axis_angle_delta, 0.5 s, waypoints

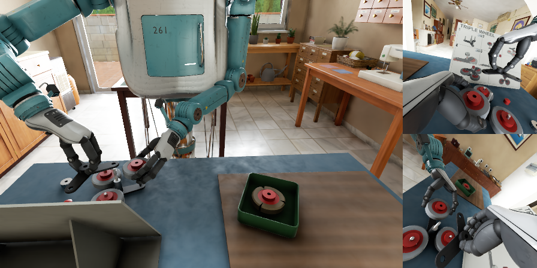R 479 -226 143, 0 0 -100, 42 91 0, 20, tips 15 29 124, 23 65 125, 7 63 126. L 405 -127 70, 9 -82 -57, -99 -12 1, 72, tips 15 -5 125, 24 -91 126, 6 -92 125. Base. Camera 904 -17 437, -87 12 -48, 14 99 -1

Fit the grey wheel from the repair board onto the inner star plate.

right position: 0.0 0.0 0.0; gripper: 0.5; thumb: 0.2 1.1 -0.3; index: -0.1 -0.6 -0.1; middle: 0.0 -0.4 -0.1
left position: 0.0 -0.1 -0.8; gripper: 5.7; thumb: 0.2 -3.0 -0.3; index: -0.1 1.4 0.0; middle: 0.0 1.5 -0.1
